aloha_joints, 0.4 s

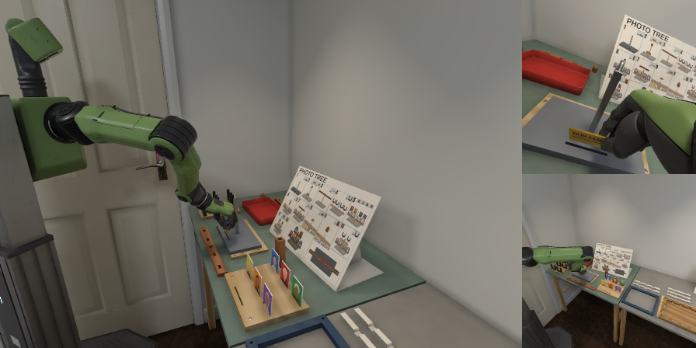R joints -52 87 120 -57 136, 355 -457 78, 23 5 -97, 58 -81 9, 0, tips 15 40 124, 24 52 126, 6 54 125, -10 38 59. Torso joints 728. Base. Camera -453 -1003 558, 86 42 -28, 43 -90 -3
[-0.914, 1.524, 2.101, -0.991, 2.379, 0.00, 0.015, 0.040, 0.124, 0.024, 0.052, 0.126, 0.006, 0.054, 0.125, -0.010, 0.038, 0.059, 0.728, 0.000, 0.000, 0.000]

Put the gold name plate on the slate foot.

[-0.909, 1.524, 2.077, -0.921, 2.308, 0.00, 0.017, 0.055, 0.118, 0.022, 0.044, 0.123, 0.005, 0.048, 0.122, -0.010, 0.038, 0.060, 0.728, 0.000, 0.000, 0.000]
